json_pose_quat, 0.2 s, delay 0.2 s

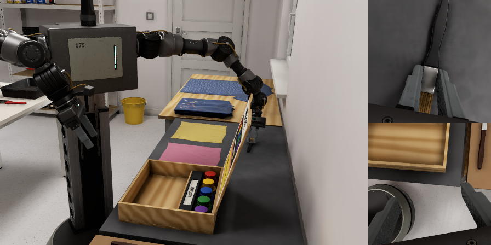R 539 -160 275, 19 44 -88, 91 -42 -1, 80. L 320 696 19, 28 -32 -90, -75 -67 1, 19. Base. Camera 1540 -438 693, -80 49 -34, 51 86 2
{"right": {"position": [0.539, -0.160, 0.275], "rotation": [0.136, -0.816, -0.523, -0.204], "gripper": 0.080}, "left": {"position": [0.320, 0.696, 0.019], "rotation": [0.093, 0.891, -0.398, 0.200], "gripper": 0.019}, "base": [0.000, 0.000, 0.000]}

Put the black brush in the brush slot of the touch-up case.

{"left": {"position": [0.319, 0.696, 0.037], "gripper": 0.014}}
